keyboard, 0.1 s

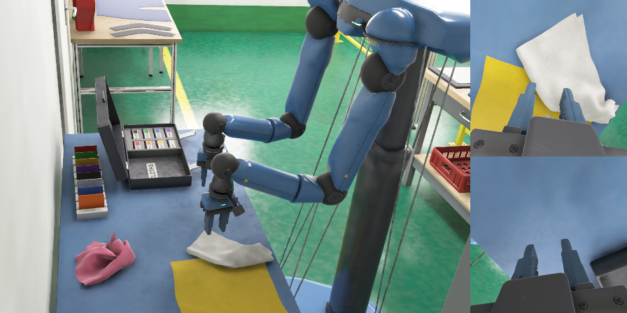R -2 1010 1568, 0 100 1, -100 0 8, 35. L 20 997 1306, -6 100 7, 90 2 43, 35. Base. Camera 1102, 4 50 87, 100 -8 0

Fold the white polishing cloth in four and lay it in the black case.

R> a1 f4 s10 e2 L> a5 f2 e4
